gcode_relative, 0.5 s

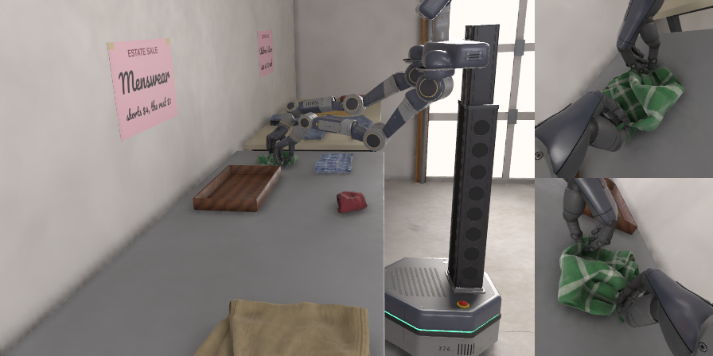R 712 -225 777, 5 7 -100, 64 76 9, 0, tips 16 43 123, 21 56 125, 4 54 124, -12 51 122, -27 53 109. L 659 -87 778, 8 -3 -100, -91 40 -9, 0, tips 15 -43 121, 20 -56 124, 4 -59 124, -13 -56 122, -28 -58 109. Base. Camera 389 1973 1357, 16 -94 -30, -99 -15 -5

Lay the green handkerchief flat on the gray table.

T1 G91 G1 X-3.0 Y-1.9 Z17.8
T2 G91 G1 X-1.6 Y2.2 Z17.6 A0.0 B0.0 C0.0 S0.4
T2 M100 (ring) 0.0 1.0 0.0
